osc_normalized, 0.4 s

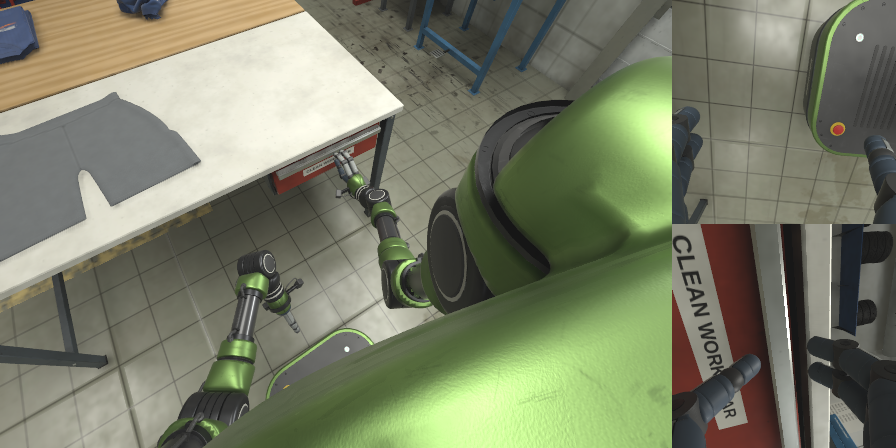R 641 -423 738, 98 -3 21, -21 1 98, 38, tips 0 -28 146, 12 27 146, -12 27 146. L 340 -14 600, 0 0 -100, -100 0 0, 126, tips 0 75 145, 12 -74 147, -12 -74 147. Base. Head -34 62. Camera 86 -37 1543, 39 -26 -89, -56 -83 0

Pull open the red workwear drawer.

[0.066, -0.001, -0.001, 0.001, -0.051, 0.004, 0.40, 0.000, 0.000, 0.000, 0.000, 0.000, 0.000, 0.000, 0.000, 0.000, 0.000, 0.000, 0.000, 0.000, 0.000, 0.000, -1.00, 0.000, 0.000, 0.000, 0.000, 0.000, 0.000, 0.000, 0.000, 0.000, 0.000, 0.000, 0.000, 0.000, 0.000]
